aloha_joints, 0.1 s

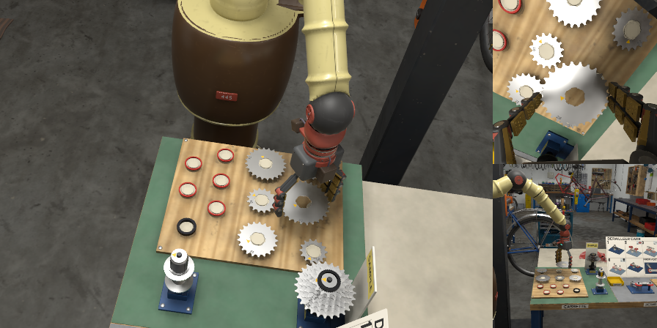R joints -19 28 25 85 1 42 -14, 622 209 79, 1 1 -100, -54 84 0, 115. Torso joints 266. Base. Camera 1315 48 1023, -64 2 -77, -8 99 10
[-0.334, 0.492, 0.432, 1.476, 0.009, 0.725, -0.238, 0.87, 0.266, 0.000, 0.000, 0.000]

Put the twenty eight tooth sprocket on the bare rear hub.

[-0.256, 0.514, 0.382, 1.411, 0.001, 0.831, -0.205, 0.81, 0.266, 0.000, 0.000, 0.000]
